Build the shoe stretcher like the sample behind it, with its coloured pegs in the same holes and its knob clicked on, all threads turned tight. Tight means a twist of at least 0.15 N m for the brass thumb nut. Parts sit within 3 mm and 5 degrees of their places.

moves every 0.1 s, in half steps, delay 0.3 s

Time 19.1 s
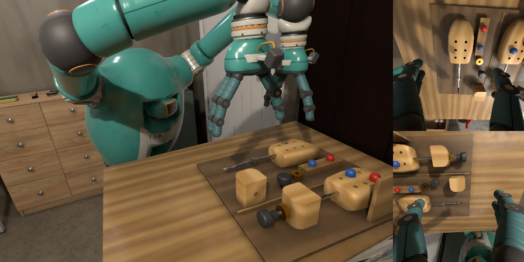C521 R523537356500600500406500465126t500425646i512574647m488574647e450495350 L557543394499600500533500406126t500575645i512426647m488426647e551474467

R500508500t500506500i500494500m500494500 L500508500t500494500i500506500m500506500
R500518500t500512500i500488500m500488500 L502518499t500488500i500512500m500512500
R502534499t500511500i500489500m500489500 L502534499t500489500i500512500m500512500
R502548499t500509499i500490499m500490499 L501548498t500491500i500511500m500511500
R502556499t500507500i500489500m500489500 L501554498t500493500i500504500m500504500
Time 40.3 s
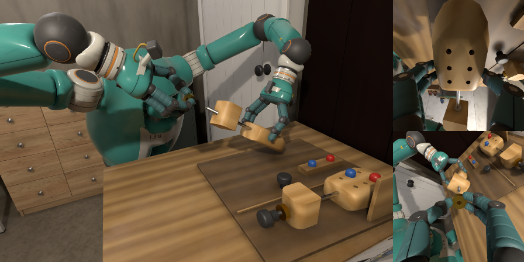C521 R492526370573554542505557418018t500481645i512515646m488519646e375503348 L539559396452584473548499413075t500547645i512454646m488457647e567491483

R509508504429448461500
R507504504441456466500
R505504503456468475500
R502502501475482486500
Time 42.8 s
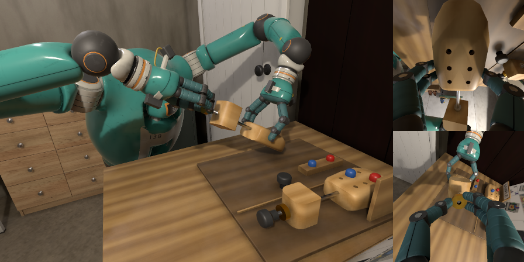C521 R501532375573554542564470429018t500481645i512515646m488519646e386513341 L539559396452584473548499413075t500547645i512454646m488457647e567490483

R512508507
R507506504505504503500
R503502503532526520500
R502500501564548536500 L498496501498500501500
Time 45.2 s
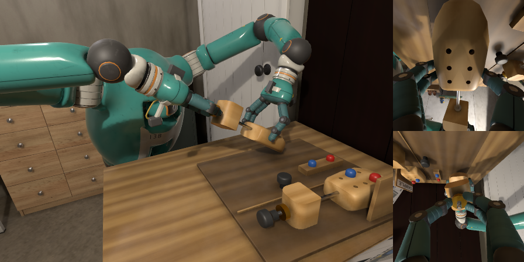C521 R505535376573554542462481590018t500481645i512515646m488519646e388503342 L539559396452584473549499413075t500547645i512454646m488457647e567490484

R501502502581560546500
R501502502581560546500
R501500502581560546500
R501500502574556542500
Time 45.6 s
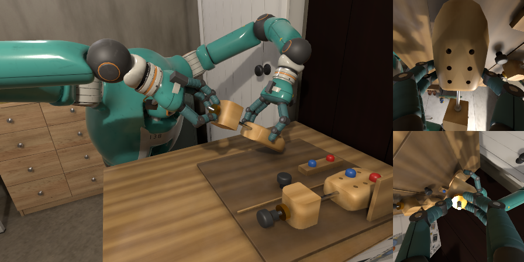C521 R505535377573554542516427566018t500481645i512516646m488519646e388500343 L539559396452584473549499413075t500547645i512454646m488457647e567490484

R501500502547536527500
hold
hold
R500502500500500500500
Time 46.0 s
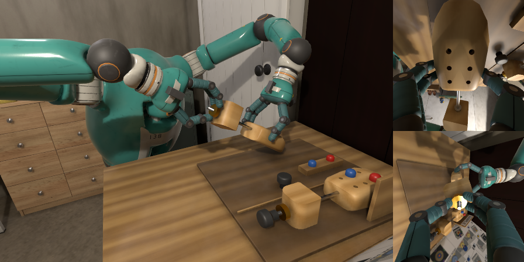C521 R505535377573555542558419506018t500481645i512515646m488519646e388499343 L539559396452584473549499413075t500547645i512454646m488457647e567490484

Rt500515494i500489496m500486495
Rt500505499i500496499m500495499
R500500500495494497500t500499500i500501500m500501500
R500500500466472480500t500498500i500502500m500502500
R502500499431450461500t500498500i500503500m500503500
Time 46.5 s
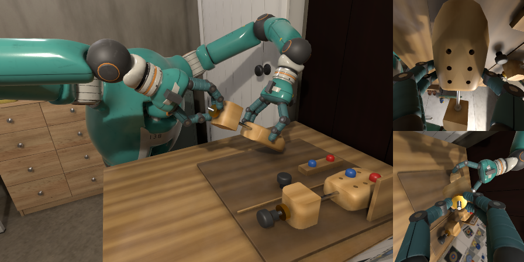C521 R505535377573554542559420501019t500481645i512516646m488519646e388499343 L539559396452584473549499413075t500547645i512454646m488457647e567490484

R501500498416438452500t500497500i500504500m500504500e499504498
R501498498414436451500t500495500i500509500m500505500
R502498499414436451500t500494500
R500500500415436453500t500497500i500505500
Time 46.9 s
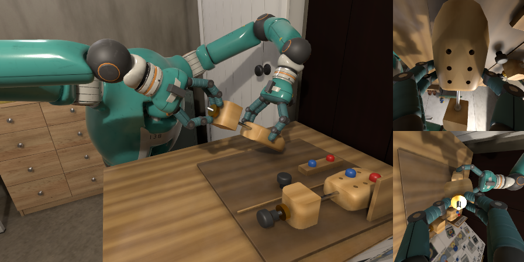C521 R505535377573554542538417541025t500477646i512519647m488521646e388500343 L539559396452584472549499413075t500547645i512454646m488457647e567490484

R500500500416436452500i500501500
R500498500416436452500t500501500m500501500 Lt500455490i500534493m500535491
R501498502416438450500
R501498502414438451500
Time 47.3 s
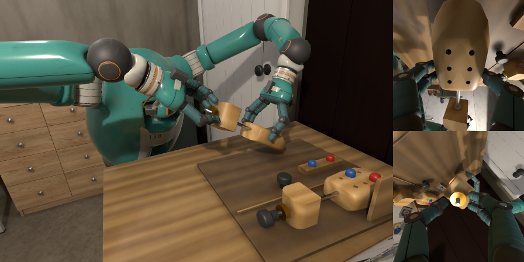C521 R505535376572554542473466590036t500472646i512526647m488525646e388503342 L539559396452584473549499413075t500547645i512454646m488457647e567490483

R501498502415436453500e501506498
R501498502415436453500
R500498500416436450500
R498500501416436452500
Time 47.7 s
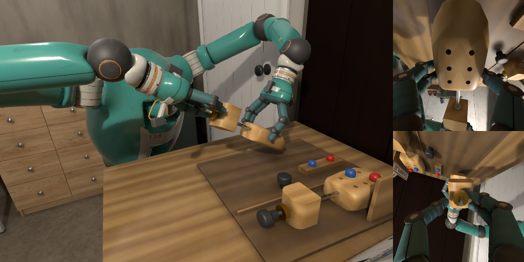C521 R506535377572555542434536566036t500473646i512526647m488526647e389505341 L539559396453584473549499413075t500547645i512454646m488457647e567490483

R499500502415436453500
R501498502414436451500e499506498
R501500502416436450500
R499500502416436452500
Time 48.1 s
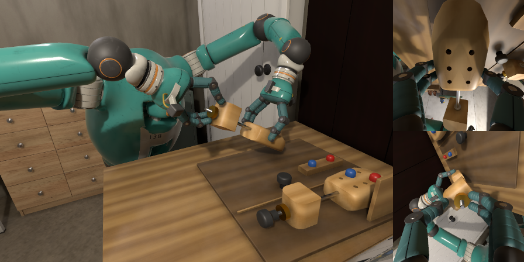C521 R506535377572555542441581495036t500473646i512526647m488526647e389507341 L539559396453584473549499413075t500547645i512454646m488457647e567490483

R499502502416436452500
R499500502416436450500
R498502501414436451500e498510499
R498502501414436451500
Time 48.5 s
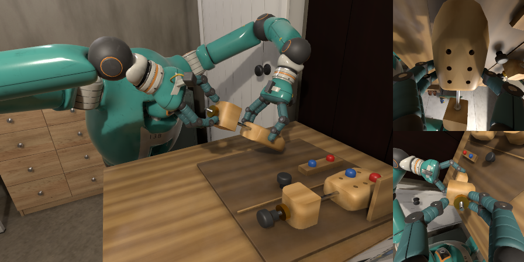C521 R505535377572555542483573434036t500473646i512526647m488526647e389509340 L539559396452584473549499413075t500547645i512454646m488457647e567490483

R498502501416436452500
R498502501416436452500
R500500500414436451500
R500500500421440455500e505514496
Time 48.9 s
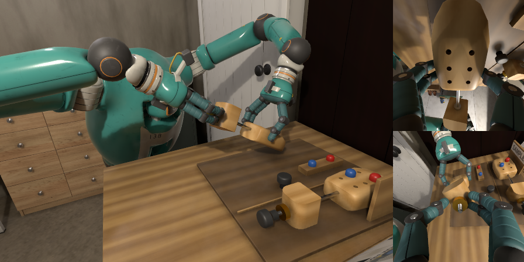C521 R505535377573554542546507412036t500473646i512526647m488526647e389513340 L539559396453584473549499413075t500547645i512454646m488457647e567490483

R500502500451462472500
hold
hold
R500498500500500500500
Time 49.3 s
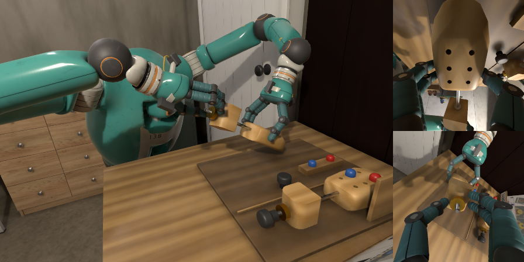C521 R505535377573554542568450447036t500473646i512526647m488526647e390516339 L539559396453584473549499413075t500547645i512454646m488457647e567490483

hold
R498500501t500505500i500496500m500496500
R494504500501502498500i500495500m500495500
R491506498501502496500t500505500i500495500m500495500
R493504498t500505500i500495500m500495500
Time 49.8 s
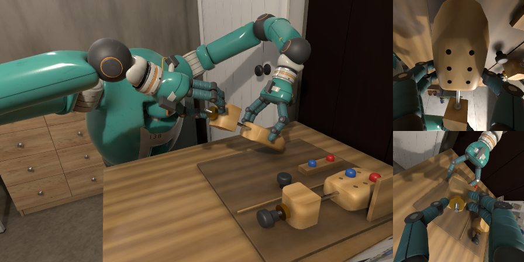C521 R505535377573554542568449448036t500473646i512526647m488526647e390516339 L539559396453584473549499413075t500547645i512454646m488457647e567490483

Rt500505500i500495500m500495500
R500500500t500501500i500495500m500495500
Ri500495500m500500499
Rt500503499i500499499m500498499
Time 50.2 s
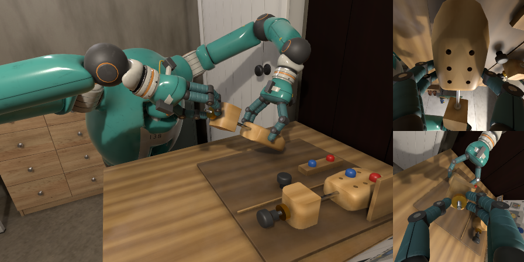C521 R504536377574553542567448447025t500479646i512521647m488521647e387516340 L539559396453584473549499413075t500547645i512454646m488457647e567490483

R500500500507504502500t500510497i500496498m500494498
R501500502536526519500t500516494i500492497m500490497
R501500502568548537500t500513495
R501498502583558546500
R500498500585560547500i500491497m500489497
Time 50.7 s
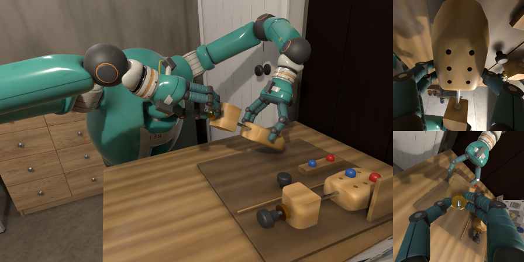C521 R504536377574553542567449446021t500480646i512517646m488520646e387516340 L539559396453584473549499413075t500547645i512454646m488457647e567490483

R500498500585562547500t500512496e499480504
R500498500586562549500t500513495m500488497
R500498500586560549500i500490497
R502498499585560547500t500515494i500490496m500487496
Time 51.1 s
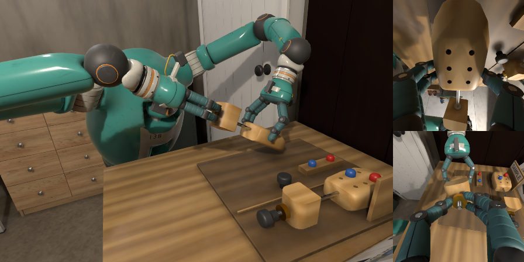C521 R504536377574552542538519409020t500481645i512517646m488520646e387512341 L539559396452584473549499413075t500547645i512454646m488457647e567490483

R502498499585562547500e501480504
R500498500586562549500i500489496
R499498498585562547500t500516493m500486495
R499500498585562547500
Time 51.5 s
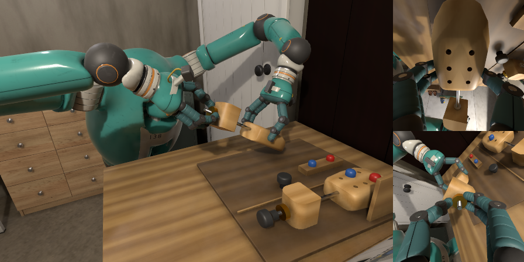C521 R504536377574552542490571430019t500481645i512517646m488520647e387510341 L539559396453584473548499412075t500547645i512454646m488457647e567490483

R499500498587560547500
R499500498587560547500
R499500498586562549500
R499500498586562549500
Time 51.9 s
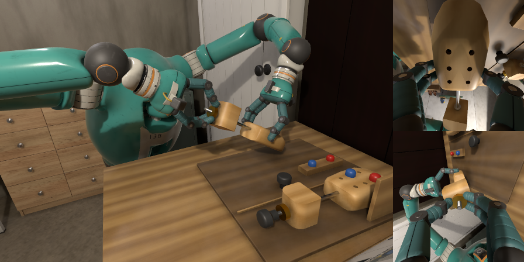C521 R505536377574552542439579508019t500482645i512517646m488519647e387507342 L539559396452584473548499412075t500547645i512454646m488457647e567490483

R499500498585560547500
R498502499585560547500e497484505
R498502501585562547500
R498500501586562549500
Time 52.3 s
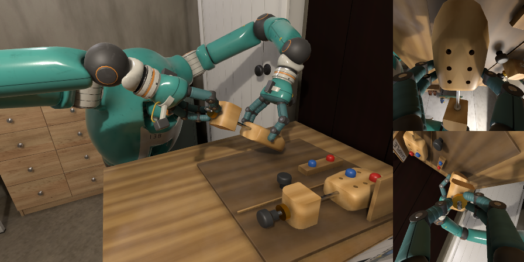C521 R505536376574552542439527574019t500482645i512517646m488519647e387505342 L539559396452584473549499413075t500547645i512454646m488457647e567490483

R498500501586560549500
R498500499585560547500
R498500501585562547500
R498500501586562549500
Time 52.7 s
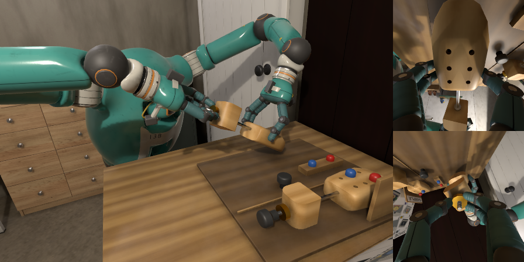C521 R504536376574552542481456588019t500482645i512517646m488519647e387502343 L539559396452584473549499413075t500547645i512454646m488457647e567490483

R498500501588562548500
R498500501581556544500
R498498501549534528500
R498498501518514512500
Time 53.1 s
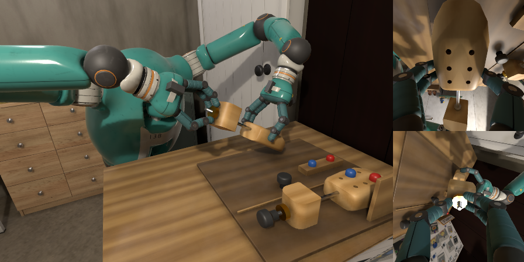C521 R504537377574552542537416540019t500482645i512517646m488519647e386501343 L539559396452584473549499413075t500547645i512454646m488457647e567490483

hold
R500500500
Rt500512495i500492497m500489496
R498500499t500504499i500497499m500496499
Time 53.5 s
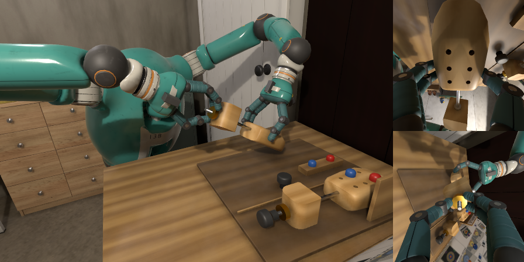C521 R504536377574553541556417504019t500482645i512517646m488519647e386500344 L539559396452584473549499413075t500547645i512454646m488457647e567490483

R498498499495494495500t500499500i500501500m500501500
R498498499465474478500t500498500i500502500m500502500
R499498498432452463500t500497500i500503500m500503500e498500501
R499500498417442454500t500497500i500504500m500504500
R501498498414438451500t500494500i500507500m500505500
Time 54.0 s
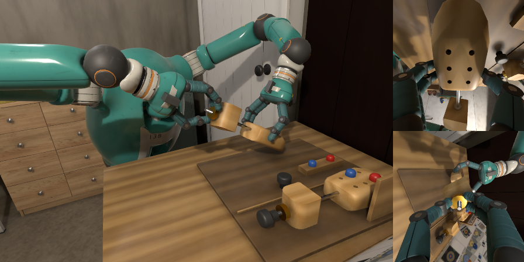C521 R504536377574552542553416510022t500479646i512518646m488520647e386501343 L539559396452584473549499413075t500547645i512454646m488457647e567490483

R501498498412438452500t500496500i500506500
R500500500412438452500
R501500502412440452500i500501500
R502498501414440451500
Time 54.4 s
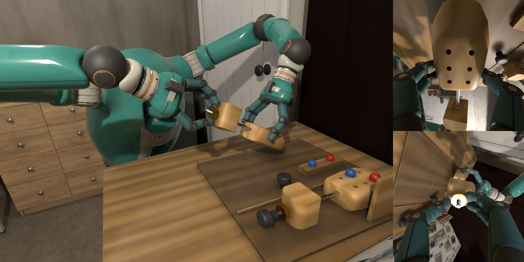C521 R504536376574552542506432573033t500474646i512524647m488525647e386502343 L539559396453584473549499413075t500547645i512454646m488457647e567490484

R501498502414438451500
R500498500413438453500e501504498
R500498500412440452500
R501498502414438451500
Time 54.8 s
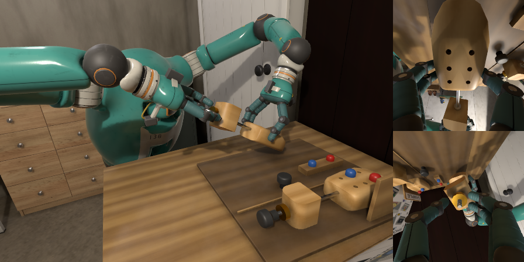C521 R504536376574552542453496588036t500473646i512526647m488526647e386504342 L539559396453584473549499413075t500547645i512454646m488457647e567490484

R499500502415438453500
R501498502414440451500
R499500504412438452500
R499500502412438452500e502504499
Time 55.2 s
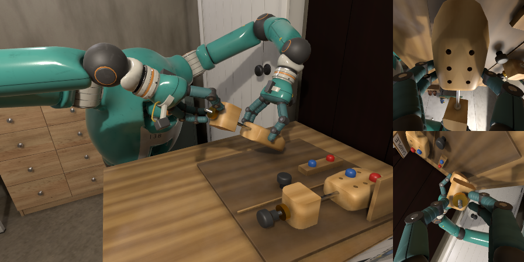C521 R504536376574552542433562540036t500473646i512526647m488526647e387506342 L539559396453584473549499413075t500547645i512454646m488457647e567490483

R499500502414438451500
R499500502414440451500
R499502502414440451500
R498502501415438453500
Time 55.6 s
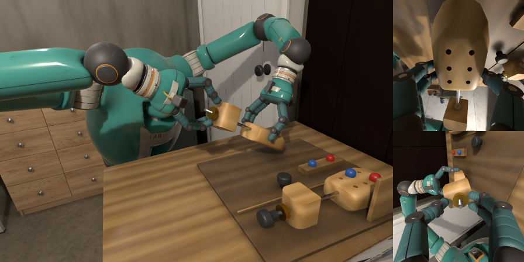C521 R504536377574553542455585473036t500473646i512526647m488526647e387508342 L539559396453584473549499413075t500547645i512454646m488457647e567490483

R498500501413438453500
R498500501412438452500
R498502501414438451500e498512499
R500502500414438451500
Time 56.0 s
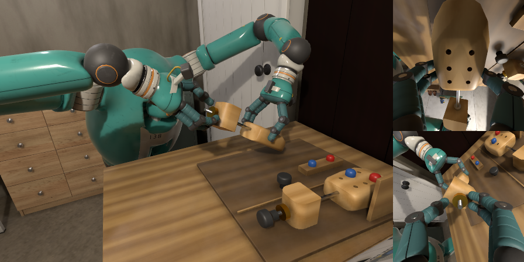C521 R504536377574553542516547413036t500473646i512526647m488526647e387511341 L539559396453584473549499413075t500547645i512454646m488457647e567490483

R500502500414440451500
R500502500419444456500
R500500500449464473500
R500500500481486491500
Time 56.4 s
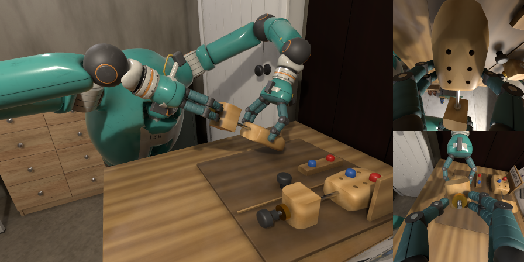C521 R504536377574552542560475424036t500473646i512526647m488526647e387515340 L539559396453584473549499413075t500547645i512454646m488457647e567490484

hold
hold
R498498499502500499500t500505500i500496500m500495500
Rt500506500i500495500
